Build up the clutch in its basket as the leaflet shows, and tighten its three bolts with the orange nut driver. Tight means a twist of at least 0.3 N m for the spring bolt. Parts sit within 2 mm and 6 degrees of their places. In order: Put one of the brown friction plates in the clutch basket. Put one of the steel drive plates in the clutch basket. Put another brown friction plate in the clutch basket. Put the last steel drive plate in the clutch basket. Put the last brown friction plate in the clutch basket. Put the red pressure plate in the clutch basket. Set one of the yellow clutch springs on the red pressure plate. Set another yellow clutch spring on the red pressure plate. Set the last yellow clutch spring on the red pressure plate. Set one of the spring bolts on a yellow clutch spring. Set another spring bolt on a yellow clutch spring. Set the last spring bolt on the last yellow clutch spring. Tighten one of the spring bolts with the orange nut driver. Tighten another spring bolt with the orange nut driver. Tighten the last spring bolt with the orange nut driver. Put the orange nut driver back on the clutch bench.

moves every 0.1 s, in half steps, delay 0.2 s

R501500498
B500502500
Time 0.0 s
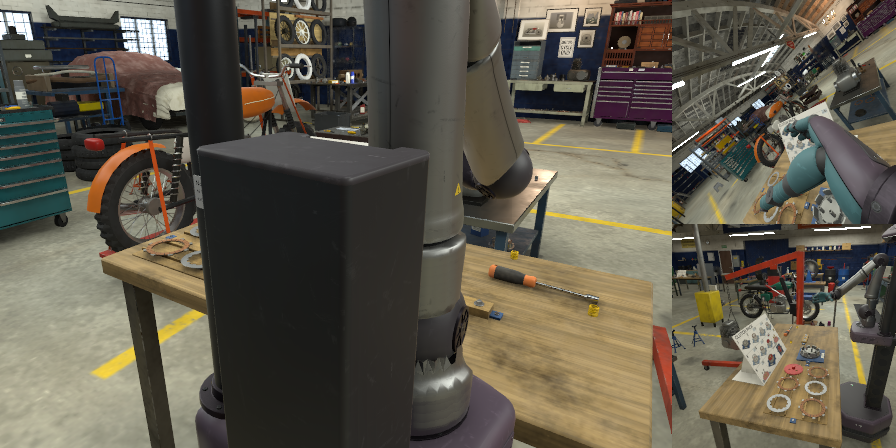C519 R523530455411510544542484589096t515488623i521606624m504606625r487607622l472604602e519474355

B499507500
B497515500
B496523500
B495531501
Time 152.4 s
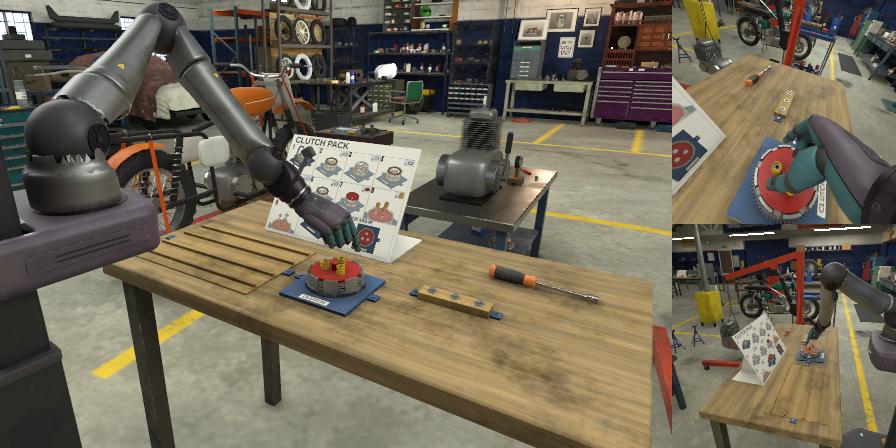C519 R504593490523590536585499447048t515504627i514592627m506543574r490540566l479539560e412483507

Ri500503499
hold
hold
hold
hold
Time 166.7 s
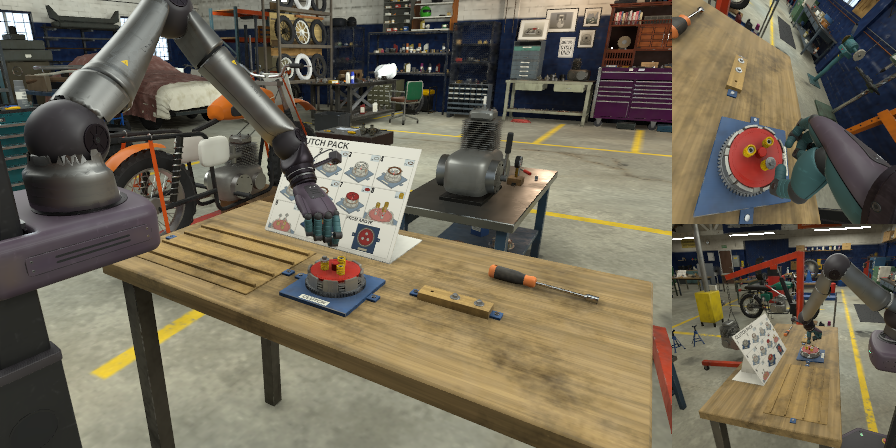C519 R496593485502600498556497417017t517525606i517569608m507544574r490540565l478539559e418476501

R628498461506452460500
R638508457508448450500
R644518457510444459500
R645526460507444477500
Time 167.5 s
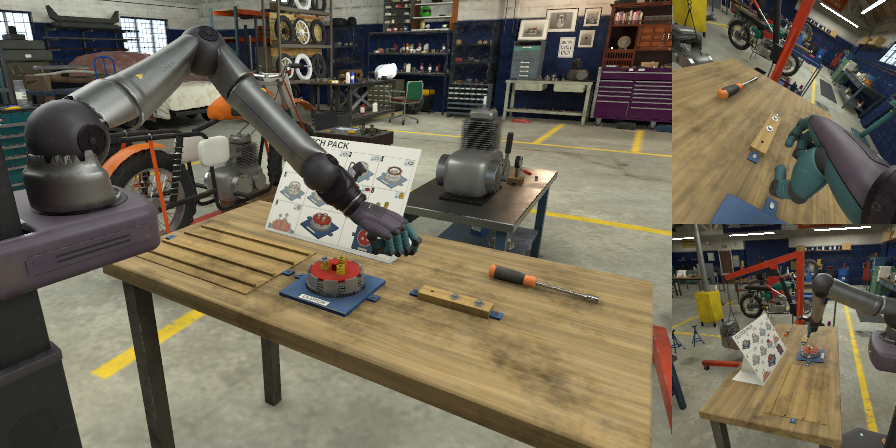C519 R535596474525597509587482453017t517524606i517569608m507544574r490540566l478539559e432494506

R621536471481458528500
R619526471484460520500
R604514472488466511500
R573506478495476503500
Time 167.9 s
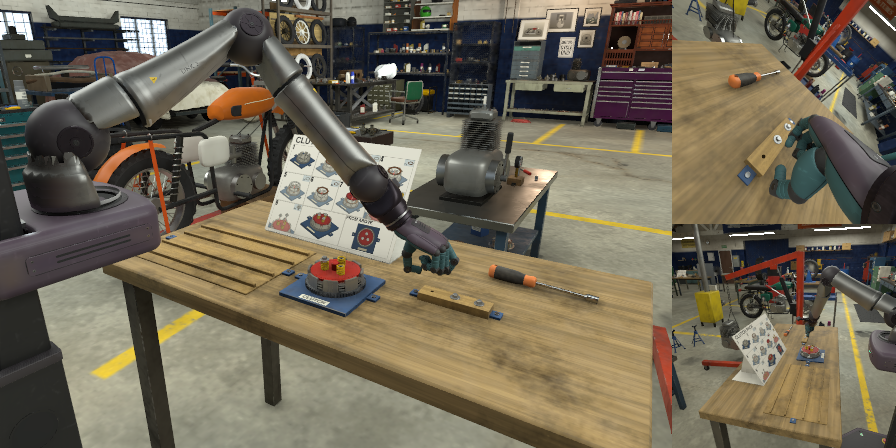C519 R552605470506600503597495475017t517524606i517569608m507544574r490540566l478539559e460488481

R539502487
hold
hold
hold
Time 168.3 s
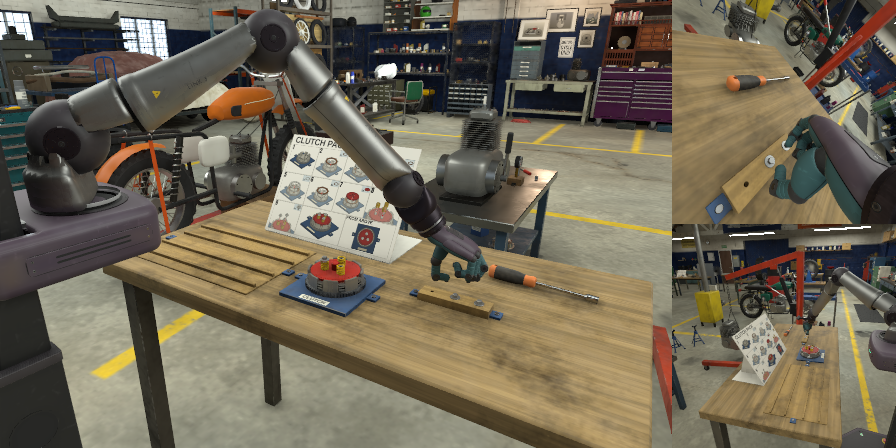C519 R563606466503600500599497488017t517524606i517569608m507544574r490540566l478539559e474491458

hold
hold
hold
R496498501
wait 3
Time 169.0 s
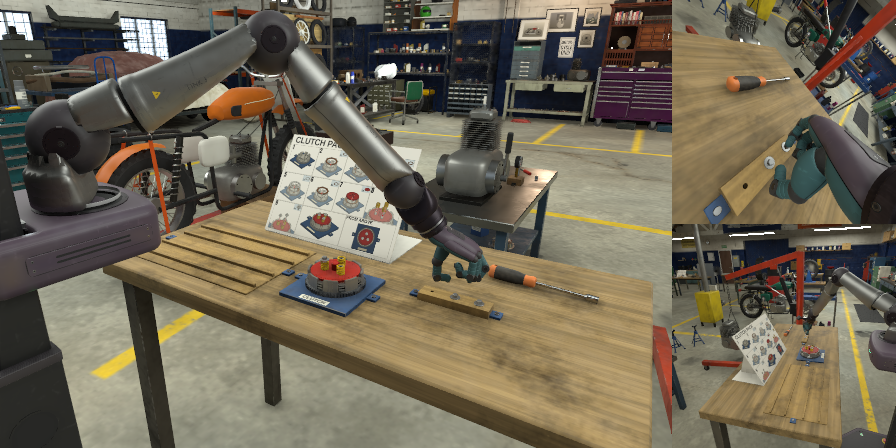C519 R564606466503600500599497488017t517524606i517569608m507544574r490540566l478539559e474491457

R498506501
R498514501499500502500
R496528501
R496538501
R496542501
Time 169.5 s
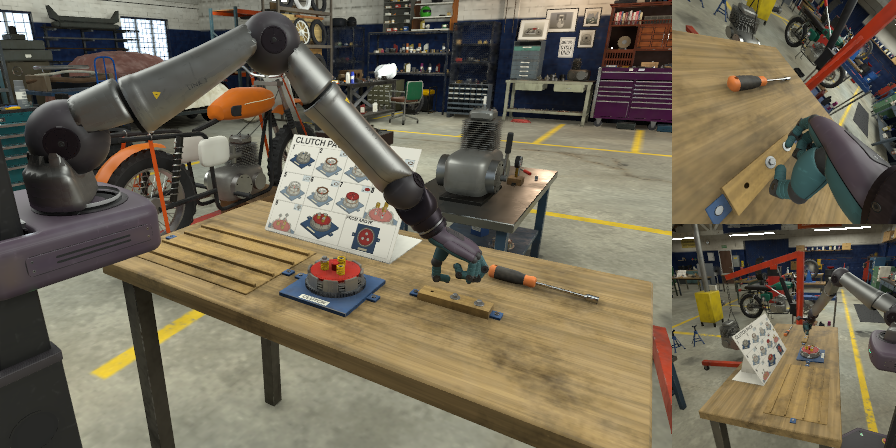C519 R564607467503600500599497488017t517524606i517569608m507544574r490540566l478539559e474492458

R498536501
R498526501
R498518501
hold
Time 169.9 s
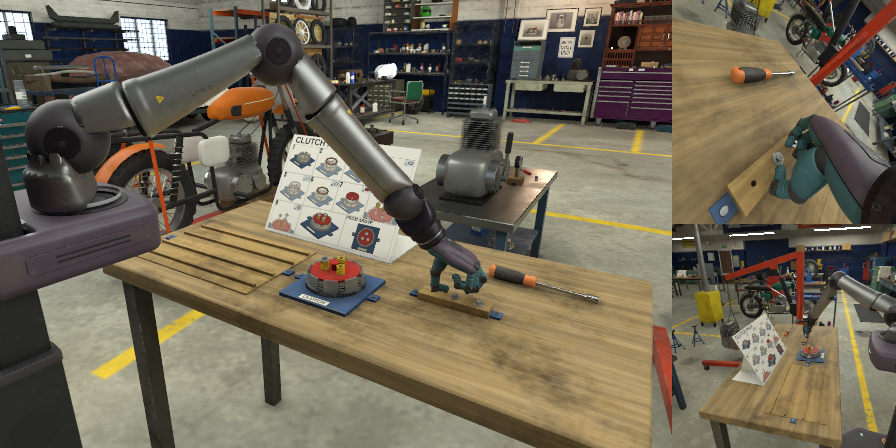C519 R563613467502600500599498488017t517524606i517569608m507544574r490540566l478539559e475497459

hold
hold
hold
hold
Rt499500500
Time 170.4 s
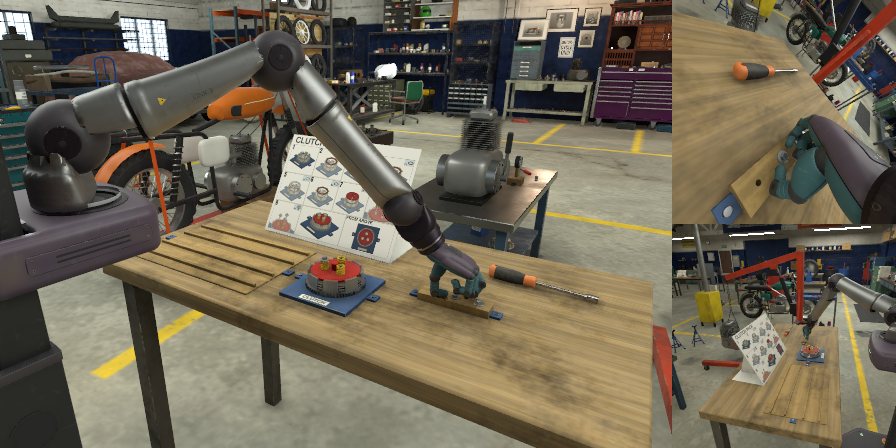C519 R563616467502600500599498488017t517524606i517569607m507544574r490540566l478539559e476498461

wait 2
R499502498t500500501i500501500
Rt501505500i501495500
R499500498
hold
Ri500496501
R498500499i500496501
Rt500502501i500495501
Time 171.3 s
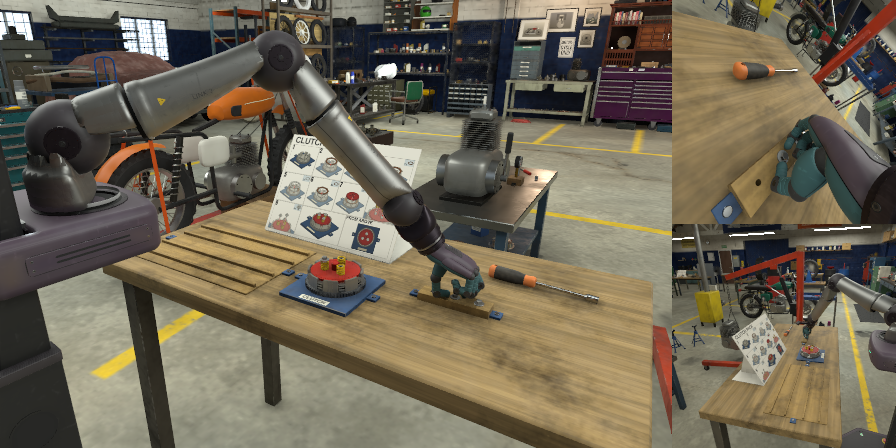C519 R563616467502600500599498488010t517529606i518564607m507544574r490540566l478539559e476499460

Rt500503500i500495500
R496502499t500499500i500499500
Rt500502498i500497498m500500499
R496502499t501505498i501495497m500500497r500500497l501500497
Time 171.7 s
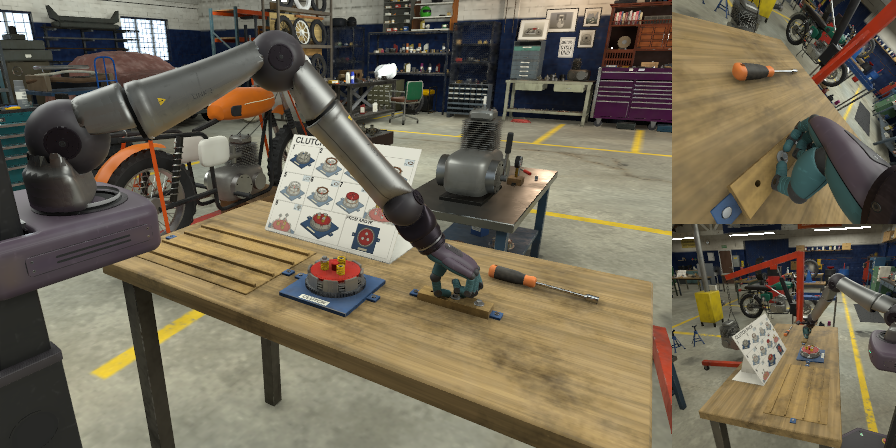C519 R563615467502600500599498488007t517530607i518561608m507544574r490540566l478539559e476499461

Rt501506498i501494497
Rm500500497r500500497
Rm500500497r500500497l501501498
Rm500500497l501501498
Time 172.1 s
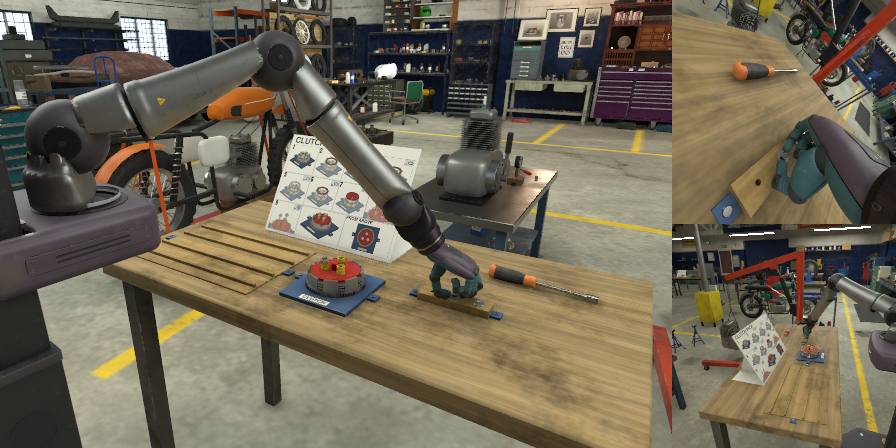C519 R563616467502600500599498488007t518531606i518561608m507544571r490540563l479539557e476499461

Rm500500497r500500497l500501498
hold
Rm500500497r500501497l500500498
hold
Rm500500497r500501498l500501498
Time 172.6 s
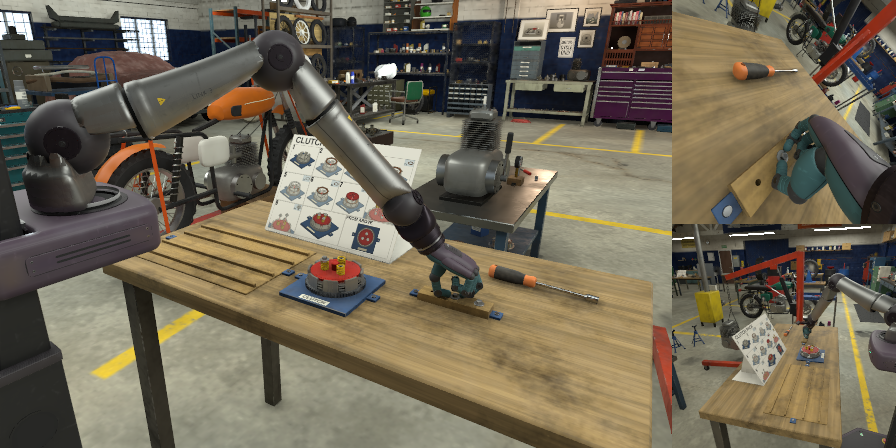C519 R563616467502600500599498488007t518531606i518561608m507544567r490540559l479540554e476498461

R498498499
Rm500501498r499501499l500501499
R498494499
R498488499
R498478499
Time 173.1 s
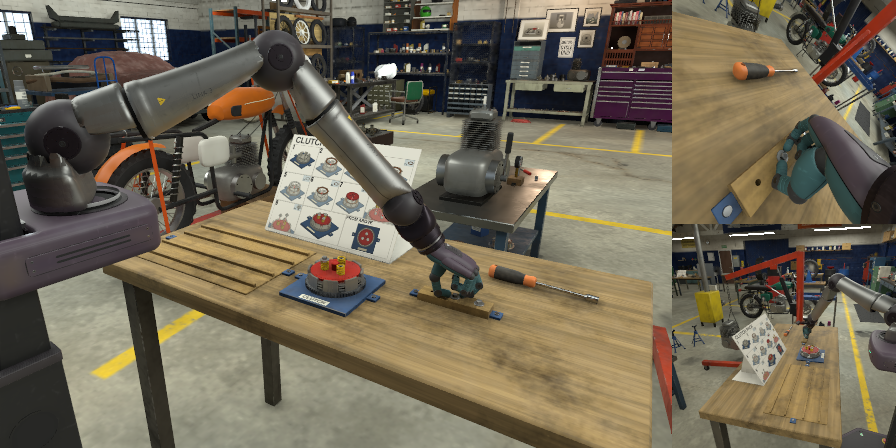C519 R563615467502600500599498488007t518531607i518561608m507544563r490542557l478541552e476498461

R498468499t500503498i501495498r500501499
R498460499t500501499i501497499m500500501r500501500
R498454499m500499502r500500501l500500501
R498454499m500499503r500499502
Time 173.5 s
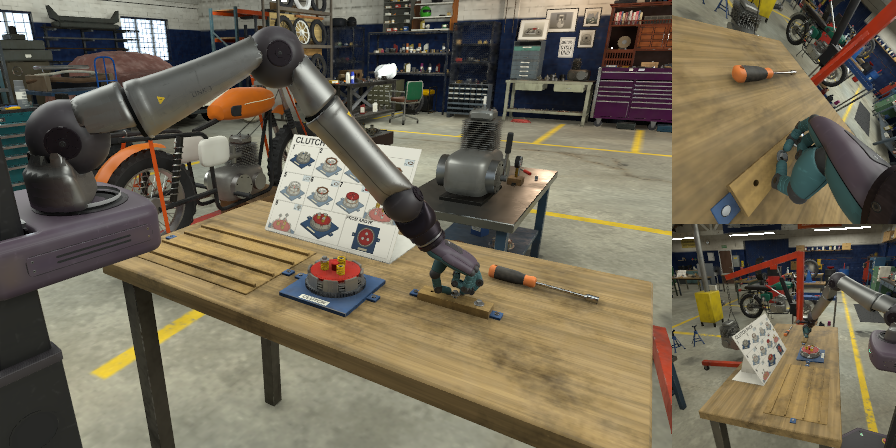C519 R563613467502600500599498488007t518531607i518561608m507545563r490542556l478541551e475496460

R498462499r500499502l501499502
R499474498
R498484499
hold
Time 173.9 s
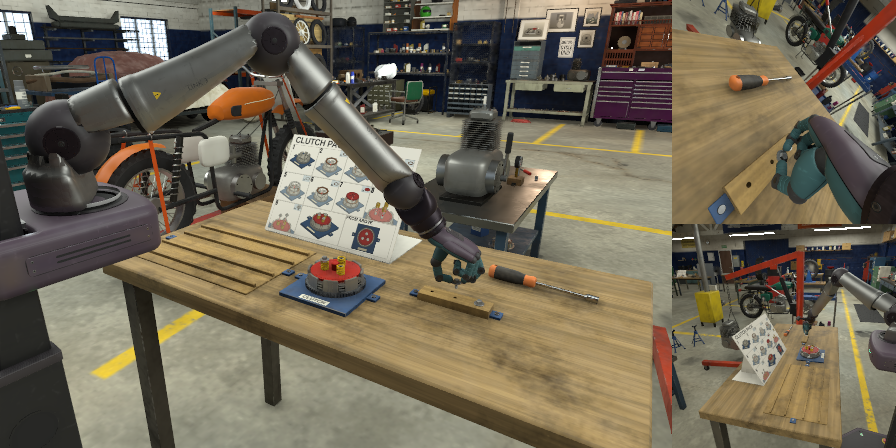C519 R563606467502600500599498488007t518531607i518561608m507544566r490542558l478541553e474491457

hold
hold
R479494502
R454486507
